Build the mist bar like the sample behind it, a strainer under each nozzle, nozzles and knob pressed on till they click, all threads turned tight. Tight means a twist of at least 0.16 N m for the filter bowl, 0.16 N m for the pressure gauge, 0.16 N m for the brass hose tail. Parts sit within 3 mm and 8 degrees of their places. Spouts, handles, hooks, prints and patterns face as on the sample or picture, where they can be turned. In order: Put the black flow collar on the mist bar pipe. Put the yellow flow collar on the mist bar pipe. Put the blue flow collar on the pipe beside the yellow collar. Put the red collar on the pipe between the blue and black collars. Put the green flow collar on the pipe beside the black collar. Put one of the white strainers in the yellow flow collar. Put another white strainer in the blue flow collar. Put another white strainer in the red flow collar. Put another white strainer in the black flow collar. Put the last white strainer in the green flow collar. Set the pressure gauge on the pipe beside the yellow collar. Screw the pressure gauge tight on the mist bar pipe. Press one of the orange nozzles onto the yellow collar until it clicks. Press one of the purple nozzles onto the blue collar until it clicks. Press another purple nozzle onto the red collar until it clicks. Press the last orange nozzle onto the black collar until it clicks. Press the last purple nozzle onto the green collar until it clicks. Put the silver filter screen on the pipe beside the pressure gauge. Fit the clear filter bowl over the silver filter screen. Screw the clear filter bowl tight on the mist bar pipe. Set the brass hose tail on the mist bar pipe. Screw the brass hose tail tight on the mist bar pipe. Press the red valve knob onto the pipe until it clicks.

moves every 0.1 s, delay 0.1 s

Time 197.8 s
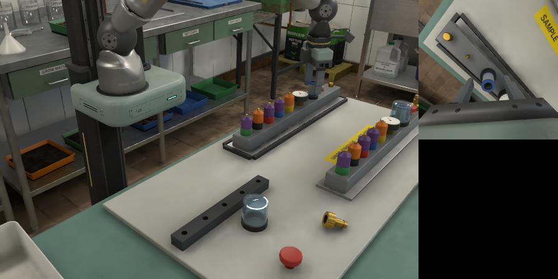C529 R572617543500600500518500402064e493516546

R500493500
R500479500
R497471494
R493471484
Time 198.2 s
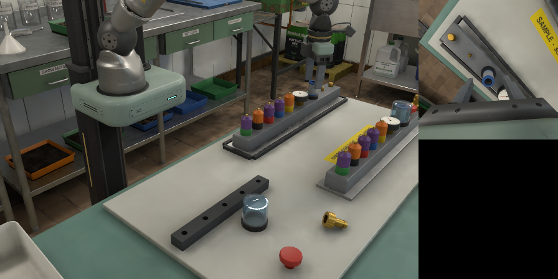C529 R571608541500600500519500402064e490514546

R488479471500500500500
R483490461
R480499454
R480503452
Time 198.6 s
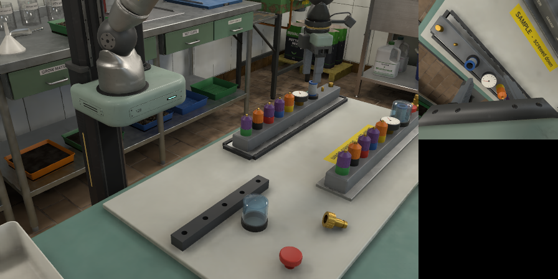C529 R565604525500600500519500402064e484510540

R480504452
R480504453
R480504453
R480504453
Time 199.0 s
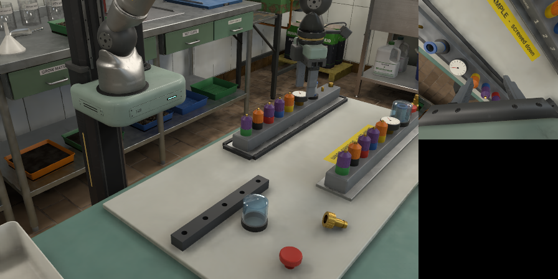C529 R556606501500600500519500402064e480510532

R480505453
R480504453
R480504453
R480504452
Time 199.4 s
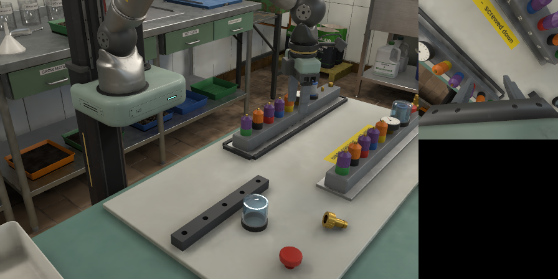C529 R547608480500600500519500402064e477512523

R480504452
R480505453
R480505453
R480504453
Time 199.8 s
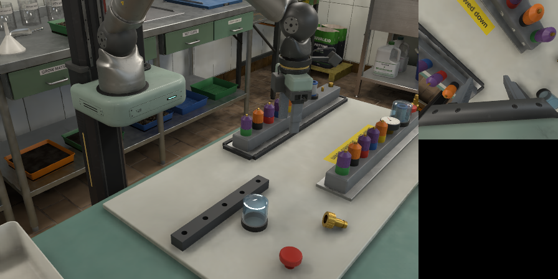C529 R539610459500600500519500402064e474516513

R480504453
R480505453
R480505453
R480504453
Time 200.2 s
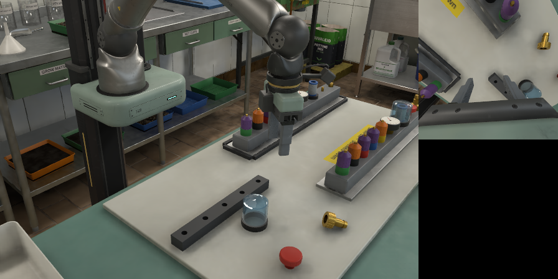C529 R530612438500600500519500402064e472524502

R480504452
R480504452
R481506455
R482507460
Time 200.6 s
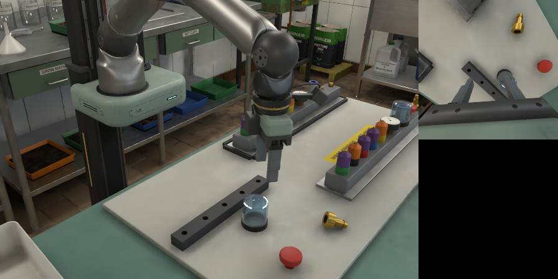C529 R523614419500600500519500402064e470536490

R487508470
R493509483
R498507493
hold
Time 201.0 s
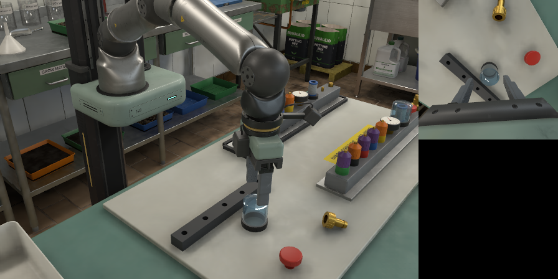C529 R519617410500600500519500402064e470545485

hold
R500500500
hold
R500503500
R500507500500500499500
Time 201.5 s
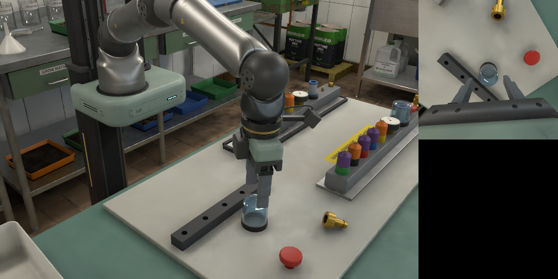C529 R519618410500600500519500402064e470545485

R500512500
R499516500
R500516500
R500512500
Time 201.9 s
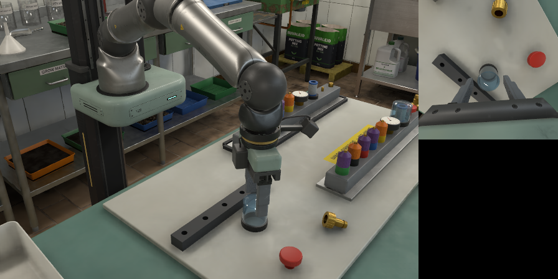C529 R519624410500600500519500402064e470547484

R500507500
R500503500
R500501500
hold
